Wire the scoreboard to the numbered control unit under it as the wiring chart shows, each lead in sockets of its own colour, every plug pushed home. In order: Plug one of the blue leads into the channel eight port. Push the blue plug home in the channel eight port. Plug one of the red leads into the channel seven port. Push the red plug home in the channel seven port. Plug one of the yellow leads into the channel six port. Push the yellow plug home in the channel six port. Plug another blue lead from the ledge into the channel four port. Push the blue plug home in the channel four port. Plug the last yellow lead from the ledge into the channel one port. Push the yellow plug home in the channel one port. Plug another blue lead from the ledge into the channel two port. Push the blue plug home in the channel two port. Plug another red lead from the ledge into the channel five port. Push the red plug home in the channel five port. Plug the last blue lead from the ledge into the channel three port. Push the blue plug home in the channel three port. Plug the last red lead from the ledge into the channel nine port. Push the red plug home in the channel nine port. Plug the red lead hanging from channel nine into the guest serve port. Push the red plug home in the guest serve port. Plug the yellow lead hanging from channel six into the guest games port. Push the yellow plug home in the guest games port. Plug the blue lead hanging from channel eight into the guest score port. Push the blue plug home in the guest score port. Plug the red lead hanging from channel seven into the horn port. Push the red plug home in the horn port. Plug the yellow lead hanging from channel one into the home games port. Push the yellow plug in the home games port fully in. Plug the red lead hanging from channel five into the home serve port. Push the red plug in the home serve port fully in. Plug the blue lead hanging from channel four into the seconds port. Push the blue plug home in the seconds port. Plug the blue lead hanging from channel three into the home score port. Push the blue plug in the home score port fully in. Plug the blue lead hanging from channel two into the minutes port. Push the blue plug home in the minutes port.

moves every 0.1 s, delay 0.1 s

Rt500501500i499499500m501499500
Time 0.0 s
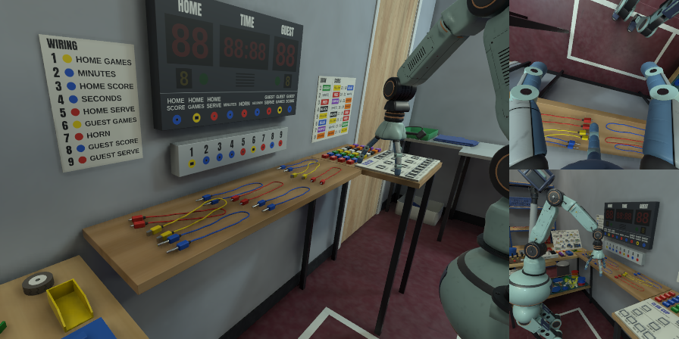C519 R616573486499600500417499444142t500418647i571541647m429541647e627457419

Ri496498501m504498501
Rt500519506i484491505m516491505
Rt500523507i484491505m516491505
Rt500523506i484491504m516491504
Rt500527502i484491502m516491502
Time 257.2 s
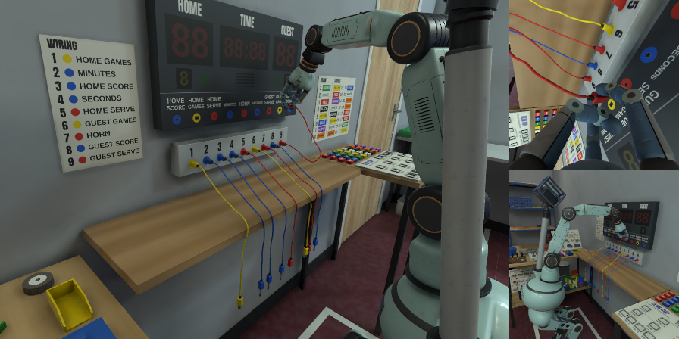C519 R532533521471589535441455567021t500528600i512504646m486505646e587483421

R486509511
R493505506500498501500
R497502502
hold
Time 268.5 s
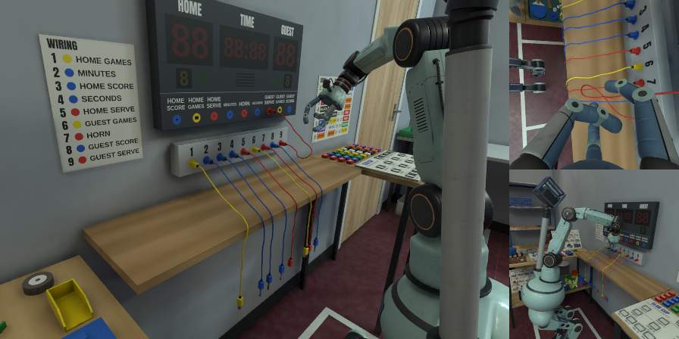C519 R554545497442578477472507596039t500529602i523513647m477513646e594483425

R520538478474520507500
R518541479475521507500
R516544482477521506500
R513545484478522506500
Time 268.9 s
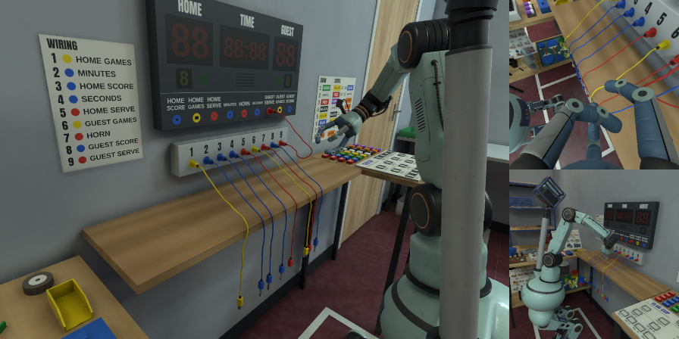C519 R563561487425559471498542591039t500529602i523513647m477513646e597484429

R510548485478523505500
R509551486479524504500
R507552489481525503500
R505554490481525503500
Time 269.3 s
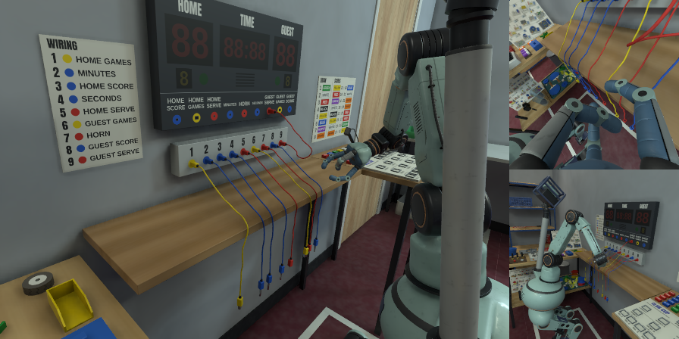C519 R567581480412544483521569569039t500529602i523513647m477513646e602488438

R504557491481526502500
R502557493481526500500
R501559494482527499500
R500559495483526498500
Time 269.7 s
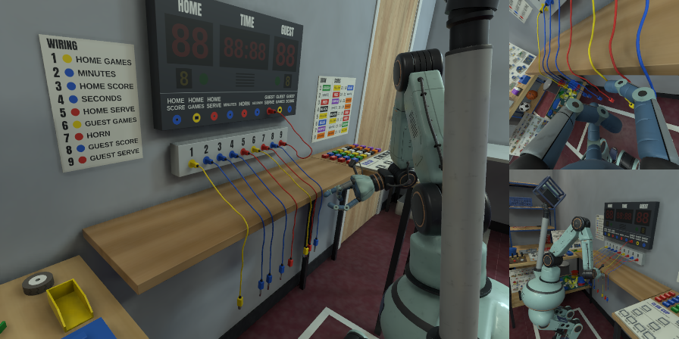C519 R569606477408538507538586534039t500529602i523513647m477513646e608499454

R499560496483526498500
R498561497484525497500
R496558499487520496500
R494555501490516497500
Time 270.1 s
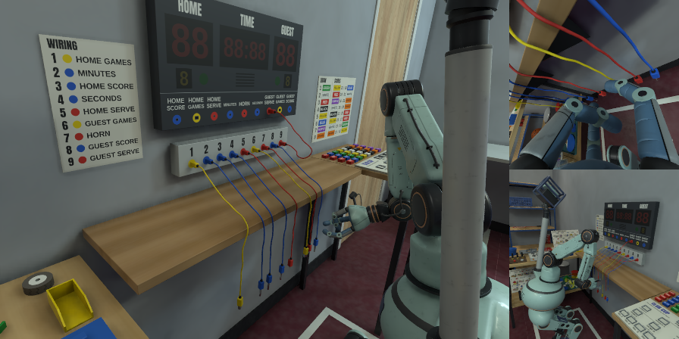C519 R569632476416545530545589495039t500529602i523513647m477513646e609519472

R493544503494511498500
R493535503497506498500
R495524503499503499500
R496515502
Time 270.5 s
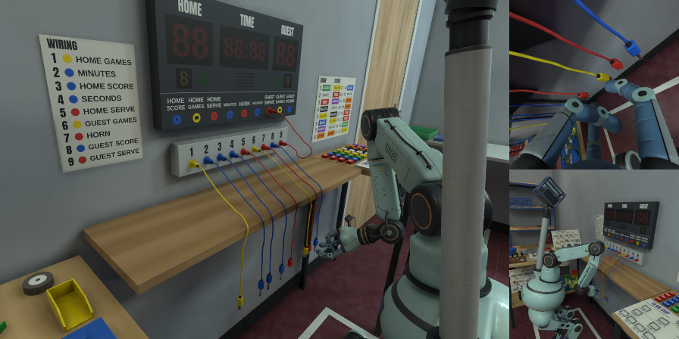C519 R566652477423551539546586477039t500529602i523513647m477513646e602539481

R498506501
hold
R500500500
hold
